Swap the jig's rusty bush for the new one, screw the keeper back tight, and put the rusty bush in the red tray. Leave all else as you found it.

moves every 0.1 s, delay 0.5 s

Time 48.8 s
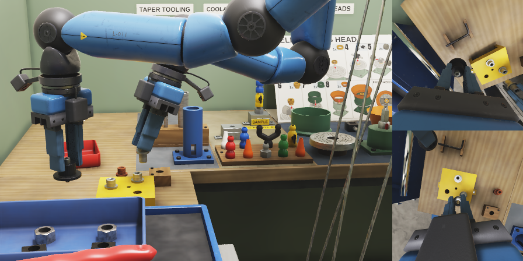C515 R473577499465592481452500588016e561542548 L444577473500600500559500581029e523514458

hold
hold
hold
R501503500
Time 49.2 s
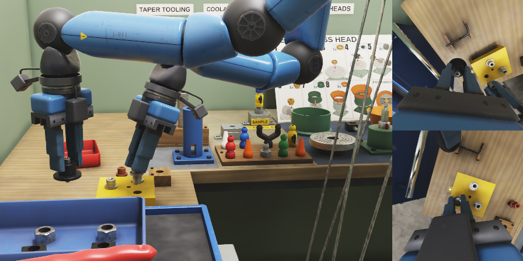C515 R472585490466592478445500583017e558542546 L444577473500600500559500581029e523514458

R501506500500501500500
R501507500
R501506500
R501507500
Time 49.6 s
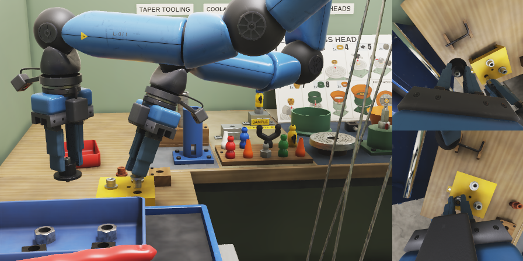C515 R472586490466591478445500583017e559542546 L444577473500600500559500581029e523514458

R502509500
R502510500
R502509500
R502505500
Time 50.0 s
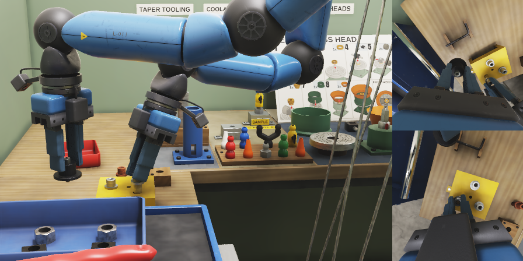C515 R472588490466591478446500584017e559542546 L444577473500600500559500581029e523514458

hold
hold
R501499500500500500500
hold
